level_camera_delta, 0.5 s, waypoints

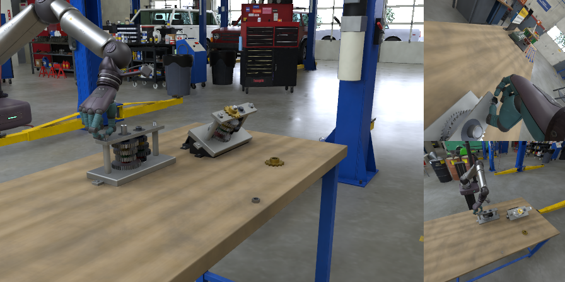R -281 281 1037, 0 100 0, -33 0 -95, 12, tips 17 28 106, 18 65 108, 6 44 69, -10 40 61, -22 40 54. Base. Camera 1256, 0 27 96, 100 0 0

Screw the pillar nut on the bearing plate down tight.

R501500497500402500499t500500500i499500500m500499505r500501505l500500505 B500500500
